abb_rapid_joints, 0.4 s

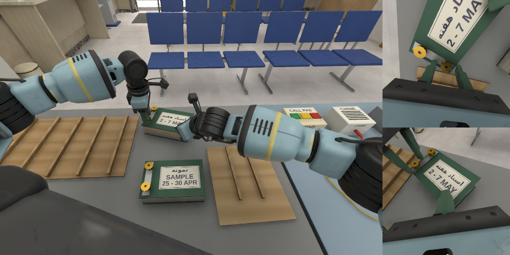R joints 106 3 -99 80 -127 36 36, 560 183 68, 40 63 -66, 85 -52 2, 0. L joints 104 50 -80 89 82 -91 -28, 554 322 76, 0 0 -100, -92 -40 0, 46. Torso joints 403. Base. Head 18 48. Camera 189 24 506, 64 20 -74, 31 -95 0
T_ROB_R: MoveAbsJ [106.2,2.9,-98.6,80.3,-127.0,36.1,36.3], vmax, fine, tool0;
T_ROB_R: g_MoveTo 0.0;
T_ROB_L: MoveAbsJ [104.2,50.0,-79.8,88.9,81.8,-90.6,-28.4], vmax, fine, tool0;
T_ROB_L: g_MoveTo 45.7;
Set_torso [403.0];
Set_base [0.0,0.0,0.0];
Set_head [17.8,48.0];

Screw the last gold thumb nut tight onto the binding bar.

T_ROB_R: MoveAbsJ [106.0,2.7,-99.1,79.7,-126.3,36.1,35.8], vmax, fine, tool0;
T_ROB_R: g_MoveTo 0.1;
T_ROB_L: MoveAbsJ [102.0,49.5,-76.6,88.7,80.0,-92.2,22.1], vmax, fine, tool0;
Set_base [-0.1,0.1,0.0];
